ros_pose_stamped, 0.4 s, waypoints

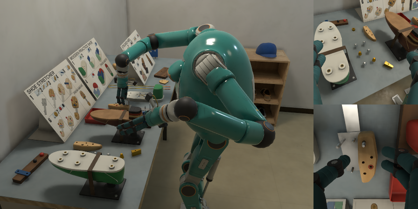R 452 -47 70, 4 -6 -100, 3 100 -5, 47, tips 0 -33 145, 12 32 147, -12 32 146. L 245 490 277, 78 -38 -50, -44 -90 -1, 126, tips 0 73 146, 12 -72 147, -12 -72 147. Base. Camera 12 1361 834, 15 -86 -48, -98 -17 0
right_pose: {position: {x: 0.4519, y: -0.0466, z: 0.0701}, orientation: {x: 0.017, y: 0.999, z: -0.027, w: 0.022}}
right_gripper: {position: 0.0473}
right_thumb: {thumb_x: 0.0000, thumb_y: -0.0327, thumb_z: 0.1454}
right_index: {index_x: 0.0115, index_y: 0.0316, index_z: 0.1467}
right_middle: {middle_x: -0.0115, middle_y: 0.0318, middle_z: 0.1462}
left_pose: {position: {x: 0.2447, y: 0.4898, z: 0.2771}, orientation: {x: 0.842, y: -0.196, z: 0.490, w: 0.111}}
left_gripper: {position: 0.1261}
left_thumb: {thumb_x: 0.0000, thumb_y: 0.0733, thumb_z: 0.1458}
left_index: {index_x: 0.0115, index_y: -0.0718, index_z: 0.1469}
left_middle: {middle_x: -0.0115, middle_y: -0.0718, middle_z: 0.1469}
base: {forward: 0.0000, left: 0.0000, turn_left: 0.000}

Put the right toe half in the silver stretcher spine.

right_pose: {position: {x: 0.4607, y: -0.0712, z: 0.1173}, orientation: {x: 0.267, y: 0.961, z: -0.003, w: -0.072}}
right_gripper: {position: 0.0474}
right_thumb: {thumb_x: 0.0000, thumb_y: -0.0329, thumb_z: 0.1454}
right_index: {index_x: 0.0115, index_y: 0.0325, index_z: 0.1466}
right_middle: {middle_x: -0.0115, middle_y: 0.0316, middle_z: 0.1462}
left_pose: {position: {x: 0.3047, y: 0.4596, z: 0.2596}, orientation: {x: 0.897, y: -0.137, z: 0.421, w: 0.008}}
left_gripper: {position: 0.0939}
left_thumb: {thumb_x: 0.0000, thumb_y: 0.0573, thumb_z: 0.1458}
left_index: {index_x: 0.0115, index_y: -0.0517, index_z: 0.1469}
left_middle: {middle_x: -0.0115, middle_y: -0.0517, middle_z: 0.1469}
base: {forward: -0.0001, left: 0.0002, turn_left: 0.000}
